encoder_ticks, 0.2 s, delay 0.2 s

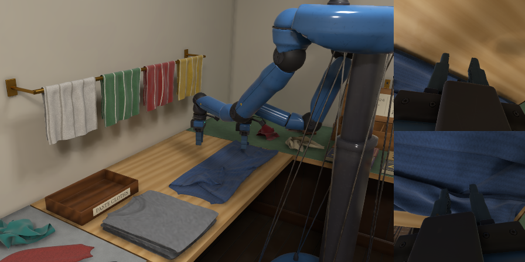R joints -27 10 98 0 -108 -8, 445 -27 77, -1 0 -100, 57 -82 0, 34. L joints -11 36 57 0 -93 46, 633 108 77, 0 0 -100, 57 -82 0, 34. Torso joints 726. Base. Camera -649 1382 769, 67 -66 -33, -69 -72 2
1736,2159,3163,2048,819,1962,34,1922,2461,2695,2046,986,2573,34,726,0,0,2048

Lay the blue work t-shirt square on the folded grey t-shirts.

1735,2159,3164,2048,818,1963,34,1923,2459,2699,2046,984,2572,34,726,-15,-16,1903
